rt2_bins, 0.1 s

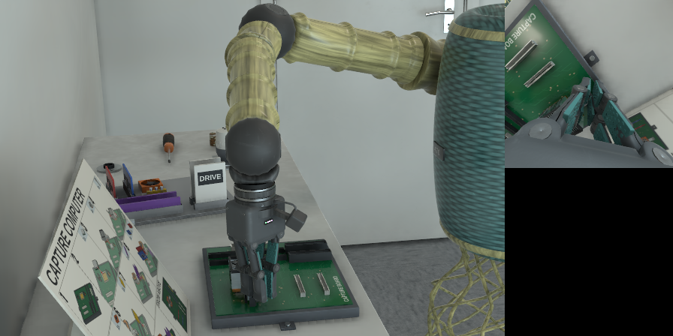R 635 398 58, 0 0 -100, 81 58 0, 7. Camera 767 1522 626, -11 -94 -31, -99 12 -3

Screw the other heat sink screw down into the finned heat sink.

0 131 128 128 128 128 87 254
